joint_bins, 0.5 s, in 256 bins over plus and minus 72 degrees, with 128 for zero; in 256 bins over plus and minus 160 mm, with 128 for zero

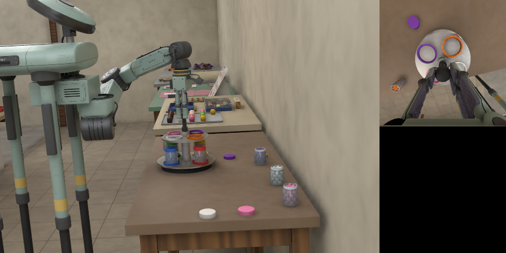R joints -92 107 59 119 -121 -107 160, 533 166 217, 0 0 -100, -28 -96 0, 31. Torso joints 618. Base. Camera 599 -1694 539, -2 98 -20, 100 1 -5

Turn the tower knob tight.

128 128 128 128 128 128 128 90 128 128 128 128
